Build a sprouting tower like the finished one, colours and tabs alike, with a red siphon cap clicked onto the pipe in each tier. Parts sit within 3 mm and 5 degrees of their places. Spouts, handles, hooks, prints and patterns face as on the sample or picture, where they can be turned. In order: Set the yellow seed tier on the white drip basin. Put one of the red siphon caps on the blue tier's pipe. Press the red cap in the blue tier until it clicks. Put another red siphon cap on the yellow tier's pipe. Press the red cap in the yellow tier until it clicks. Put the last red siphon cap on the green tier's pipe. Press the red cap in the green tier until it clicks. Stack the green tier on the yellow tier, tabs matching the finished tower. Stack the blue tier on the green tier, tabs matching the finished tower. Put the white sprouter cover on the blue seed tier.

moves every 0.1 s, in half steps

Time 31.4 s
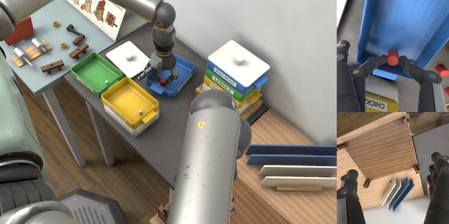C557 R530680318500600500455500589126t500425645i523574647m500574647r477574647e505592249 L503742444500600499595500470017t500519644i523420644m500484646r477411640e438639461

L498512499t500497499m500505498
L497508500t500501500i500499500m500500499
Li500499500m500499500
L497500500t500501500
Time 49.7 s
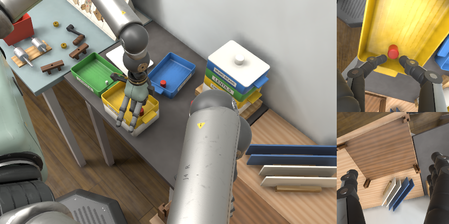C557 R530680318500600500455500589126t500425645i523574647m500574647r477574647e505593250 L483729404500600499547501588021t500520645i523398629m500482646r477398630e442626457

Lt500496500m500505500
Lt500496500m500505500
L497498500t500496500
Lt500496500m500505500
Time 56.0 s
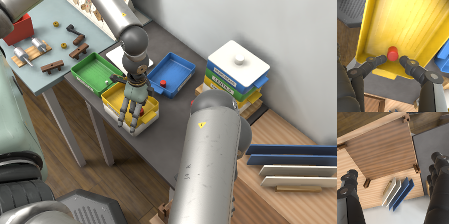C557 R530680318500600500455500589126t500425645i523574647m500574647r477574647e505592250 L483729405501600500545500589022t500521644i523408637m500481645r477407637e442626457

L539446516500482497500i500493494m500494501r500493495e499464492
L561468524501472496500t500504501i500492494r500492494e512480484
L574490528501466496500i500494495r500494495
L578502529501464493500
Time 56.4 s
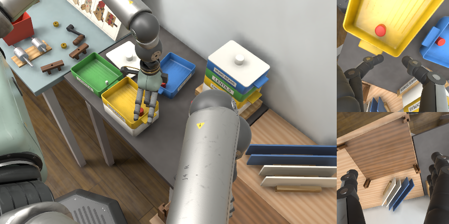C557 R530680318500600500455500589126t500425645i523574647m500574647r477574647e505593250 L494721409503600501530498595032t500526644i523400632m500476646r477400632e444622455

L574512531501464493500i500499498
L573516529501464493500i500498498r500497497
L573520529499466492500i500496496
L573528529499466492500i500496496
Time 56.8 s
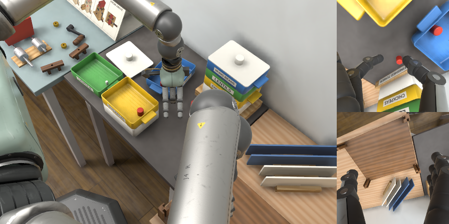C557 R530680318500600500455500589126t500425645i523574647m500574647r477574647e505593249 L513725416507600502500498600033t500527645i523400632m500476646r477400631e449627450

L571534531499466492500
L568540528499468492500i500496496e534532461
L557538523498474493500i500496496
L536526513498482496500
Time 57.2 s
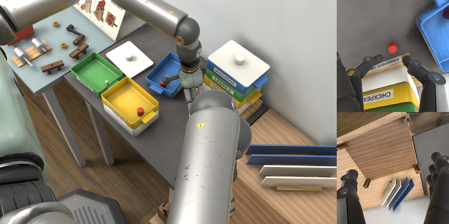C557 R530680318500600500455500589126t500425645i523574647m500574647r477574647e504593249 L529733422511599503476500597033t500527645i523401632m500475646r477400631e456634443

L516514509500490497500
L503506503m500499501
hold
hold
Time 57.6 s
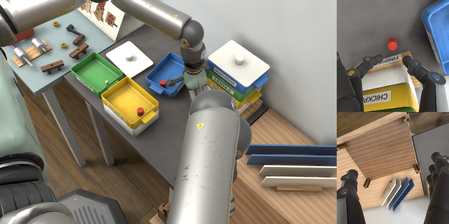C557 R530680318500600500455500589126t500425645i523574647m500574647r477574647e504593249 L532735422512599503472500596034t500527645i523401632m500475647r477400631e457636441

hold
L498510499
L498524499
L498542499
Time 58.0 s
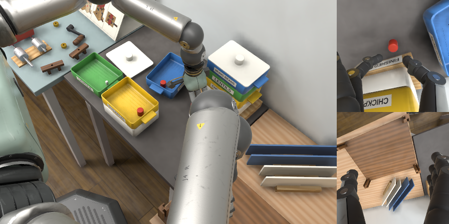C557 R530680318500600501455500589126t500425645i523574647m500574647r477574647e504593249 L532738422512599503472500596034t500527645i523401632m500474647r477400631e458638440

L497550500t500498500i500497497m500503500r500498498
L496544499t500495500m500506500
L497528500t500495500
L497514500t500495500m500506500r500497497
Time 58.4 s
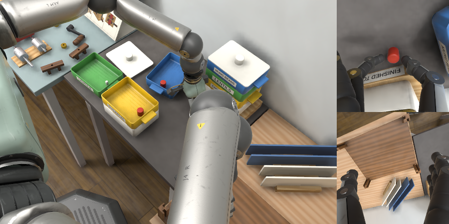C557 R530680318500600500455500589126t500425645i523574647m500574647r477574647e504593249 L532747422512599503472500596029t500524645i523401633m500478647r477400632e459643439

Lt500495500m500506500
Lt500499500m500502500
Lt500495498i500497497m500508497r500498498
Lt500490496i500500499m500515493r500501500
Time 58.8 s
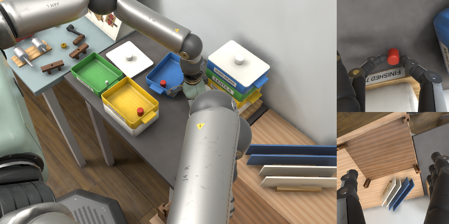C557 R530680318500600501455500589126t500425645i523574647m500574647r477574647e504593249 L532748422512599503472500596020t500521645i523402633m500482647r477401632e459644438

Lt500485494i500503502m500521490r500504503
L496496502i500505504m500520492r500505504
L493484502t500487495i500504503r500504503
L488470505500502500500i500503502r500503502
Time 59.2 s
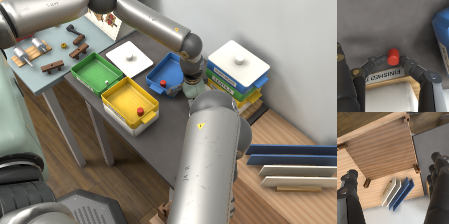C557 R530680318500600501455500589126t500425645i523574647m500574647r477574647e504593249 L532748422512599503472500596017t500519644i523408638m500484646r477408638e458643439

L468450509500508500500
L448434513500512500500
L432426517499516502500e450446560
L423428520499518502500e440442559
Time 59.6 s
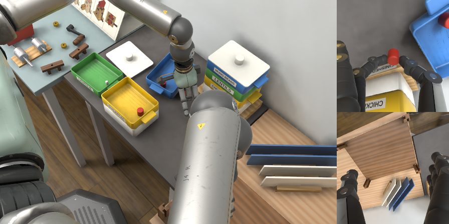C557 R530680318500600500455500589126t500425645i523574647m500574647r477574647e505593249 L522734425512599503480500598017t500519644i523413641m500484646r477413641e450633450

L419432522499520502500i500498499r500498499
L414436523499520502500
L414440523499520502500
L409448524500522503500
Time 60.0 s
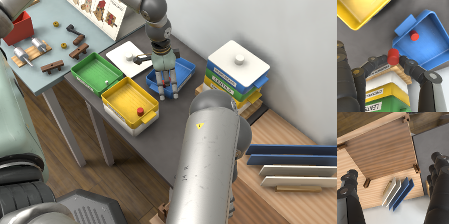C557 R530680318500600501455500589126t500425645i523574647m500574647r477574647e504594249 L504720430512599500495500600017t500519644i523412641m500484646r477412641e433623463

L405456526500524503500
L402464526499524502500
L400476526499524502500e405490539
L398486528500526500500e403496532
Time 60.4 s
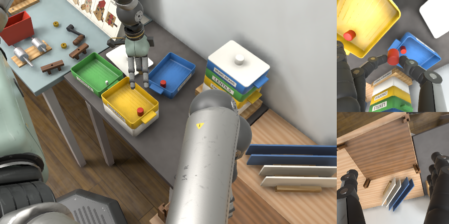C557 R530680318500600500455500589126t500425645i523574647m500574647r477574647e504593249 L483712436512599498514500599017t500519644i523412640m500484646r477411640e413620472

L398504528500526500500
L400522526499524502500
L407542524499522502500
L416556522500520500500
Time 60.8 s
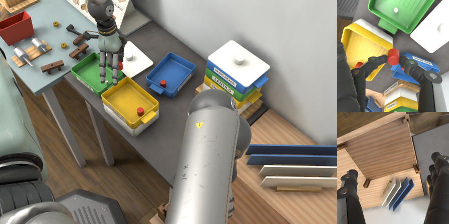C557 R530680318500600500455500589126t500425645i523574647m500574647r477574647e504593250 L464715441512599496530500595017t500519644i523411640m500484646r477411640e390625477

L430566519500516500500
L444568515500514500500
L462554509502510501500
L478534504
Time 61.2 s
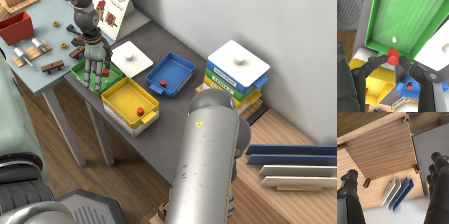C557 R530680318500600500455500589126t500425645i523574647m500574647r477574647e504593250 L449731445511599494542501591017t500519644i523411640m500484646r477411640e379633478

L490514502501502498500
hold
hold
hold
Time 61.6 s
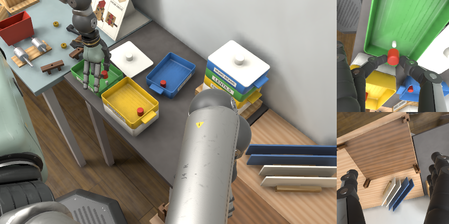C557 R530680318500600500455500589126t500425645i523574647m500574647r477574647e504593250 L448733446511599494543500590017t500519644i523411640m500484646r477411640e377634478

hold
hold
L500498497e511492499
hold
L500498497
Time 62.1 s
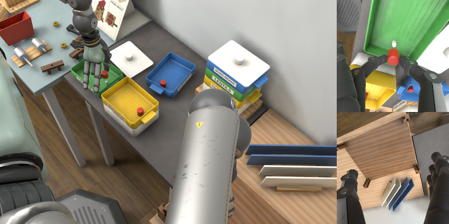C557 R530680318500600500455500589126t500425645i523574647m500574647r477574647e504593250 L448733446511599494543500590017t500519644i523411640m500484646r477411640e378633478

hold
hold
L500512500
L500524503
L500532503e509520502
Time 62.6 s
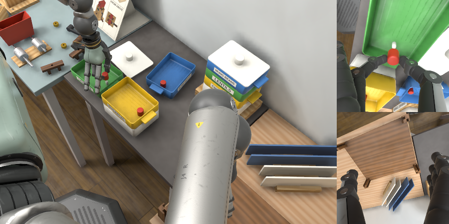C557 R530680318500600500455500589126t500425645i523574647m500574647r477574647e504593250 L448736446511599494543500590017t500519644i523411640m500484646r477411640e379634478

L499532502e509524502
L497526500
L498516499
L498508499
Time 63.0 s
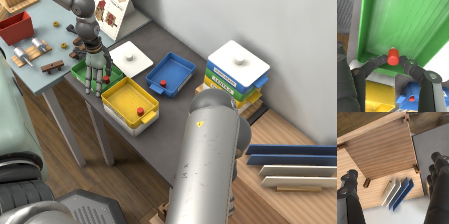C557 R530680318500600500455500589126t500425645i523574647m500574647r477574647e505593250 L448742446511599494543500590017t500519644i523411640m500484646r477411640e380638478

hold
hold
L498506499
L498512499t500490497m500515494
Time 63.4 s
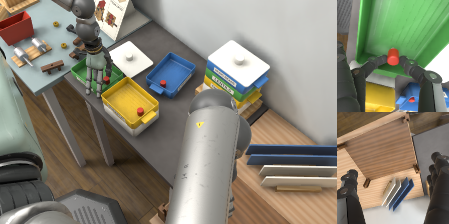C557 R530680318500600500455500589126t500425645i523574647m500574647r477574647e505593250 L448743446511599494543500590017t500519644i523411640m500484646r477411640e380638478

L498512499t500497499m500505498
L498508499t500501500m500499500
hold
Lt500501500
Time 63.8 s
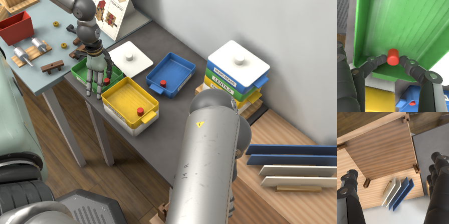C557 R530680318500600500455500589126t500425645i523574647m500574647r477574647e505593250 L448745446511599494543500590021t500521644i523411640m500482646r477411640e381639478

Lt500501500m500499500
Lt500503500m500497500
Lt500504500
hold
Lt500502500i500493495m500497500r500493495
L498496499
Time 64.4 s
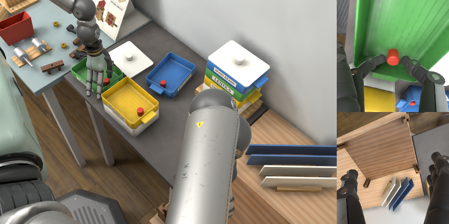C557 R530680318500600500455500589126t500425645i523574647m500574647r477574647e505593250 L448745446511599494543500590027t500524644i523411640m500479646r477410640e381639478

L500488497502500501500
L500478497503500505500t500499500i500490492m500502500r500490492
L500476497505500510500t500496500m500505500
L500480497507500514500
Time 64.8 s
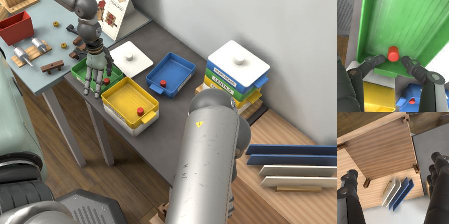C557 R530680318500600500455500589126t500425645i523574647m500574647r477574647e505593250 L448742446509600496543500590028t500524644i523402634m500478646r477402634e384637478

L501488498505500512500t500496500m500505500
L501494498505500510500t500496500m500505500
Lt500496500m500505500
Lt500496500m500505500
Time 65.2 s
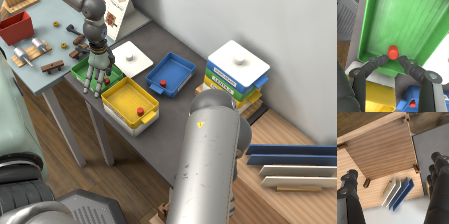C557 R530680318500600500455500589126t500425645i523574647m500574647r477574647e505593250 L449740446500600500543500590016t500519644i523399631m500485647r477399631e391636478

Lt500496500m500505500
Lt500496500m500505500
Lt500496500m500505500
Lt500496501m500505500
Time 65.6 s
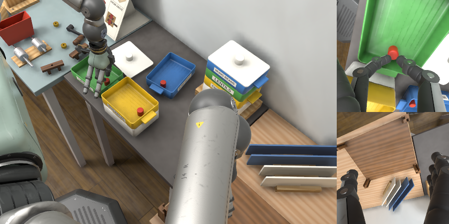C557 R530680318500600500455500589126t500425645i523574647m500574647r477574647e505593250 L449740446500600500543500590007t500515644i523399631m500490647r477399631e391636478

Lt500496501m500505500
Lt500496500m500504500
Lt500495500m500503500
Lt500495500
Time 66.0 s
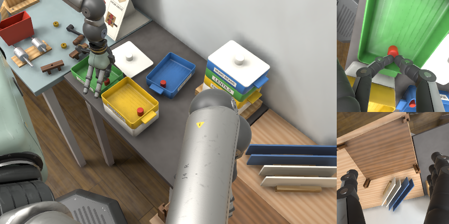C557 R530680318500600500455500589126t500425645i523574647m500574647r477574647e505593250 L449740446500600500543500590000t500511645i523399631m500495647r477399631e391636478

Lt500495500
Lt500497498i500499499m500506497r500499499
Lt500496498i500501501m500507497r500501501
Li500503502r500503502
Li500503503r500503503
L497504497i500503502r500503502
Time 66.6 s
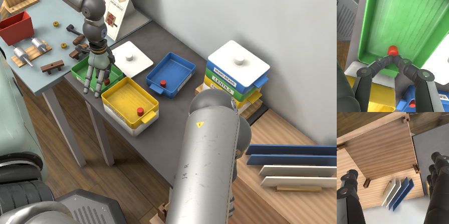C557 R530680318500600500455500589126t500425645i523574647m500574647r477574647e505593250 L449740446500600500543500590000t500509645i523402633m500495647r477402633e391636478

L497510497499498502500i500505504r500505504
L497514497t500497499r500504503
L497518497i500505503m500505498r500505503
L497524497t500490495i500502501m500516492r500502501
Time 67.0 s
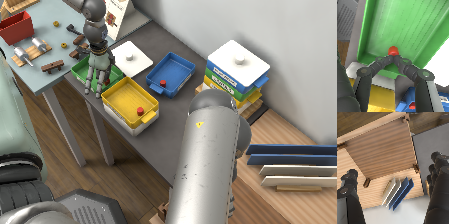C557 R530680318500600501455500589126t500425645i523574647m500574647r477574647e505593250 L449741446500600500542500591000t500509645i523406636m500496646r477406636e391636478

L497530497t500478488i500502501m500532479r500503502
L497530497t500469480i500506504m500543465r500506504
L495530496i500507504m500542466r500507504
Li500507504r500507504
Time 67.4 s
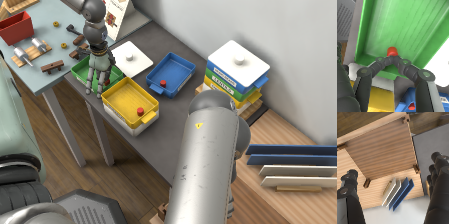C557 R529680318500600501455500589126t500425645i523574647m500574647r477574647e505593250 L449742446501600501542499591000t500507643i523412640m500497645r477412640e392637478

Li500507504r500507504
Li500507503r500507503
L494518495i500506503r500506503e510502498
L494504495t500471482i500505502m500541467r500504502
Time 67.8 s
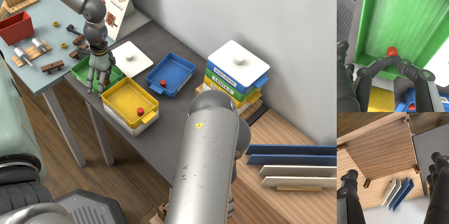C557 R530680318500600500455500589126t500425645i523574647m500574647r477574647e505593250 L449742446500600501542499591000t500507643i523420644m500497645r477420644e392636478

L495498493t500476486i500498500m500535474r500498499
L497494497t500487494i500487493m500519489r500488494
L497492497t500503501i500483490m500497500r500479486
L497494497t500510502i500481487m500488502r500481487
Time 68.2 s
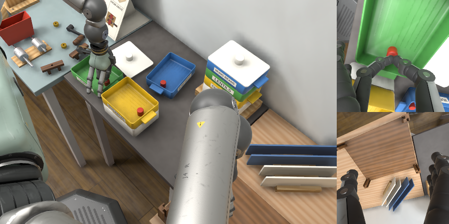C557 R530680318500600500455500589126t500425645i523574647m500574647r477574647e504593250 L449741446500600499542501591000t500508643i523414641m500496645r477414641e391636478

Lt500513501m500485501r500487490
Lt500514501i500492493m500484501
Lt500511500i500497497
Lt500507500
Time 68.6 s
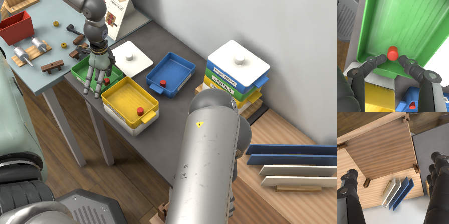C557 R530680318500600500455500589126t500425645i523574647m500574647r477574647e505593250 L449741446500600499542501591023t500521645i523399630m500480647r477398630e391636478

hold
hold
L498506499
L498516499
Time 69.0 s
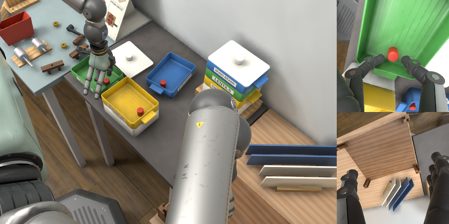C557 R530680318500600500455500589126t500425645i523574647m500574647r477574647e505593250 L449742446500600499542501591029t500525645i523398629m500477647r477398630e391636478

L498520499
L498516499m500501500
L498508499t500496500m500505500
L498504499t500495500
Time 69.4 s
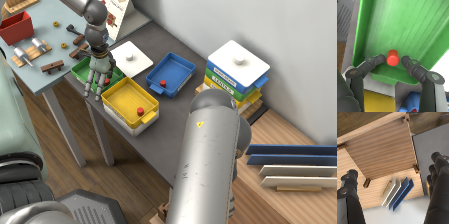C557 R530680318500600500455500589126t500425645i523574647m500574647r477574647e505593250 L449745446500600499542501591026t500524645i523398629m500479647r477398630e392638478

Lm500505500
Lt500495500
Lt500496499i500501501m500508498
Lt500488495i500505504m500520491r500504504
L497496500t500482492i500506505m500529485r500506505
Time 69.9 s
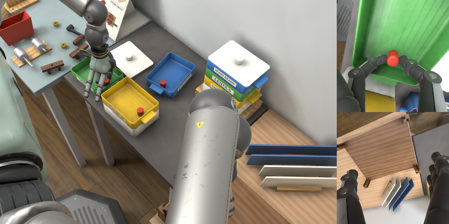C557 R530680318500600500455500589126t500425645i523574647m500574647r477574647e505593250 L449745446500600499542501591018t500520645i523399630m500483647r477398630e393638478

L497492500t500484493i500506505m500525488
L498492499i500506505m500524489r500506505
Li500506505r500507505
Li500507505
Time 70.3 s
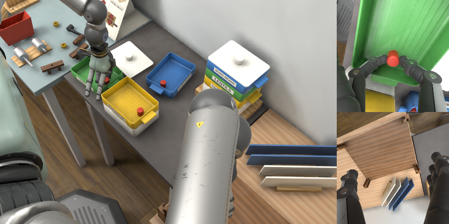C557 R530680318500600500455500589126t500425645i523574647m500574647r477574647e505593250 L449745446500600499542501591017t500519644i523406636m500484646r477405636e392637478

Li500507504r500507505
Lt500486495i500506504m500522491r500506504
L498500499t500494498i500499500m500510497r500501501
L498502499t500501500i500495497m500501500r500497498
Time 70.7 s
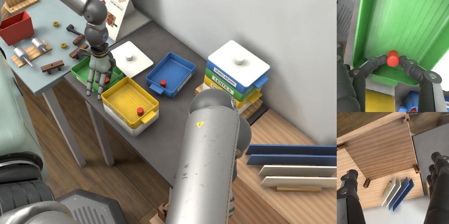C557 R530680318500600500455500589126t500425645i523574647m500574647r477574647e505593250 L449745446500600499542501591017t500519644i523412640m500484646r477412641e392637478

L498504499m500500499
Lm500500499
Lt500501500i500496497m500499500
Lt500502500i500496497m500499500
Lm500498500
Li500496497
Lm500498500r500497497
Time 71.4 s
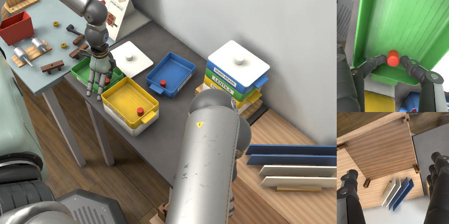C557 R530680318500600500455500589126t500425645i523574647m500574647r477574647e505593250 L449745446500600499542501591024t500522645i523409639m500481646r477408638e392638478

L498498499i500493495m500498500r500493495
L498488499t500501500r500492493
L498472499r500492494
L492456503500504500500i500496497
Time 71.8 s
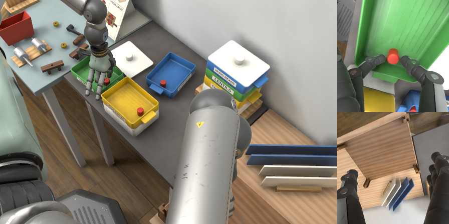C557 R530680318500600500455500589126t500425645i523574647m500574647r477574647e505593250 L449743446500600499542501591026t500523645i523404635m500479646r477401632e392637478

L484446512500508500500t500501500i500496497m500499500r500496497
L466452526500516500500t500504500i500496497m500495500
L449466543500526500500t500508500i500496496m500492500
L442478550500530500500t500511500i500496496m500489500
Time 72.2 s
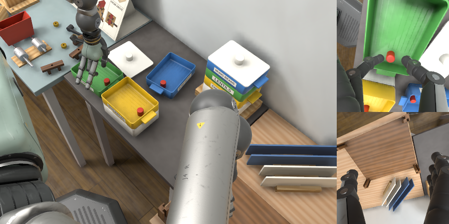C557 R530680318500600500455500589126t500425645i523574647m500574647r477574647e505593250 L442733452500600499553501585033t500526645i523401632m500475646r477398630e379635478

L444482549500528500500t500512500m500488500
L457486537500522500500t500513500m500488500
L473492522503514500500t500513500m500488500
L486496509502506501500t500513500m500488500
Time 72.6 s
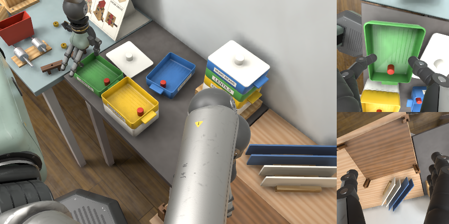C557 R529680318500600500455500589126t500425645i523574647m500574647r477574647e505593250 L432730461500600499567500574060t500539645i523398629m500462646r477398629e365637476

L496496502500502500500t500513500m500488500
Lt500513500m500488500
Lt500513500m500488500
Lt500513500m500488500
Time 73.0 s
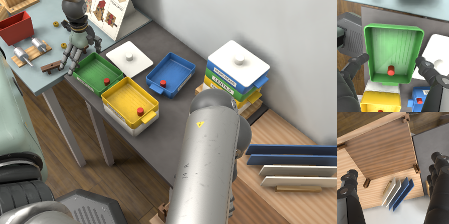C557 R530680318500600500455500589126t500425645i523574647m500574647r477574647e505593250 L432730461500600499567500574088t500553645i523398629m500447647r477398629e364637476

Lt500513500m500488500
Lt500511500m500490500
Lt500514498m500487498
Lt500522493m500478493
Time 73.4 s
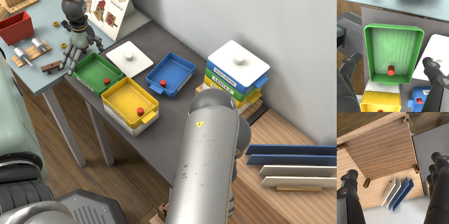C557 R530680318500600500455500589126t500425645i523574647m500574647r477574647e505593250 L432730461500600499567500574115t500567645i523398629m500434647r477398629e364637476

Lt500531484m500472488r500500499
Lt500530481m500472485r500499498
Lt500522484m500479487r500498498
Lr500496495
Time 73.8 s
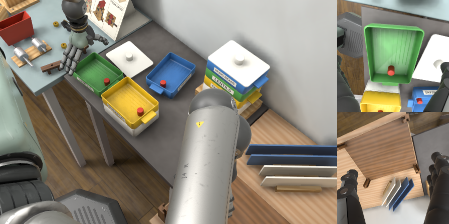C557 R530680318500600500455500589126t500425645i523574647m500574647r477574647e505593250 L432730461500600499567500574126t500596630i523398629m500403633r477400631e364637476

hold
hold
Lt500498502i500503501m500502501r500501500
Lt500494506i500507504m500506504r500505502
Lt500490508i500510505m500510505r500508503
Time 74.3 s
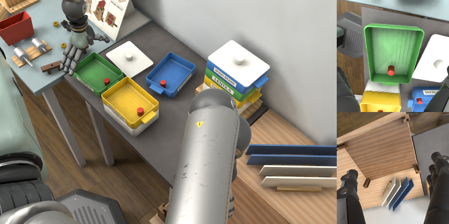C557 R530680318500600500455500589126t500425645i523574647m500574647r477574647e505593250 L432730461500600499567500574126t500601626i523400630m500399630r477401632e364637476

Lt500488510i500511507m500511507r500509504
Lt500488509i500511507m500511507r500506502
Lt500496504i500505504m500504503r500507505
Lt500496503i500505503m500504502r500506504
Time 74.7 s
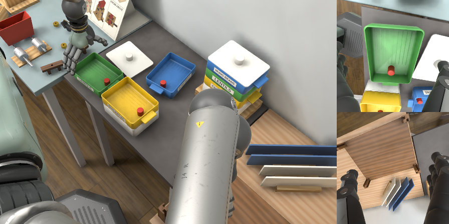C557 R530680318500600500455500589126t500425645i523574647m500574647r477574647e505593250 L432730461500600499567500574126t500590636i523412638m500411637r477410636e364637476

Lt500499501i500500501m500501501r500502502
Lt500494504i500503502m500505503r500502501
Lt500497502i500501501m500501501r500502501
L498502499t500496503i500505503m500504503r500504503
